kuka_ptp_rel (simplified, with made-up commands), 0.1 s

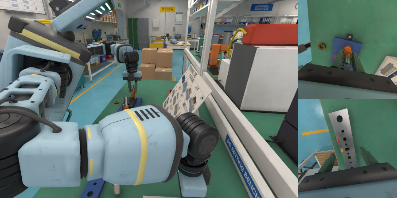R joints 103 98 -82 100 -89 80 -153, 364 -604 46, 1 0 -100, 43 90 0, 76. L joints 125 30 -96 112 -88 84 143, 445 89 86, 0 -1 -100, 87 -50 1, 28. Torso joints 366. Base. Camera 178 -802 449, 35 84 -42, 92 -39 0

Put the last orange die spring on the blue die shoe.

R: PTP_REL {A1 0.20, A2 0.08, A3 0.27, A4 0.08, A5 0.06, A6 0.33, A7 0.00}
L: PTP_REL {A1 -0.23, A2 -0.14, A3 -0.10, A4 -0.06, A5 -0.44, A6 0.06, A7 0.37}
L: GRIP(16.9)
SET_torso({t1 -2.1})
